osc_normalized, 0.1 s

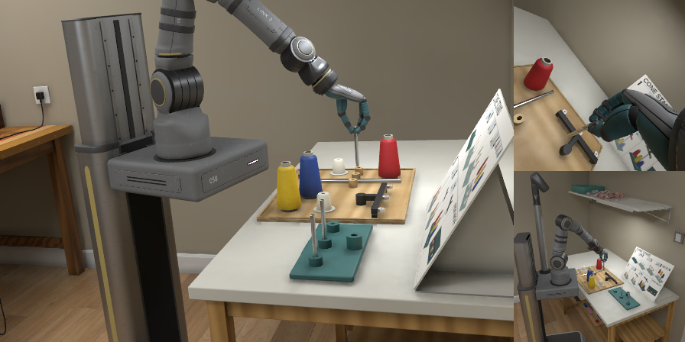R 412 201 941, 6 4 -100, 89 46 7, 1, tips 13 32 104, 20 45 105, 6 45 105. Base. Camera 1057 -1073 1246, -57 78 -26, 82 57 -9

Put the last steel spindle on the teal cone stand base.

[0.030, -0.088, 0.001, 0.000, 0.000, -0.021, 1.00, 0.000, 0.000, 0.000, 0.000, 0.000, 0.000, 0.000, 0.000, 0.000, 0.000, 0.000, 0.000]
